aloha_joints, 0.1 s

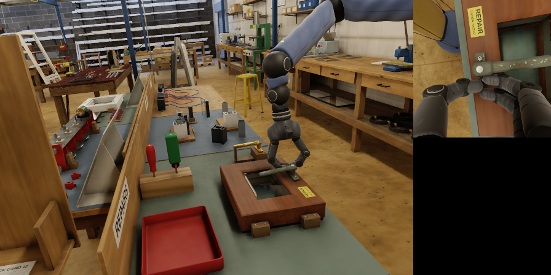R joints 101 59 -123 120 -64 5 138, 568 -335 16, -14 15 -98, 98 18 -11, 0, tips 0 -10 159, 15 10 160, -15 7 159. Torso joints 803. Base. Camera 615 600 494, 23 -91 -35, -97 -21 -9
[1.766, 1.033, -2.145, 2.093, -1.115, 0.088, 2.410, 0.00, 0.000, -0.010, 0.159, 0.015, 0.010, 0.160, -0.015, 0.007, 0.159, 0.803, 0.000, 0.000, 0.000]

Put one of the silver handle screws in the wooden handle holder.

[1.760, 1.030, -2.145, 2.087, -1.112, 0.088, 2.406, 0.00, 0.000, -0.008, 0.157, 0.015, 0.007, 0.159, -0.015, 0.007, 0.159, 0.803, 0.000, 0.000, 0.000]
